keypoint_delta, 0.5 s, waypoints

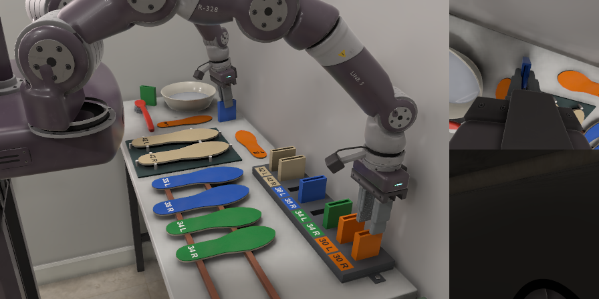R 274 494 672, 1 100 0, 33 0 -94, 30. L 8 533 1383, 15 98 9, 45 1 -89, 15. Base. Camera 598, 0 46 89, 100 0 0

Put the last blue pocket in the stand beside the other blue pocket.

R500500500 L505487487498501504502501496 B500500500
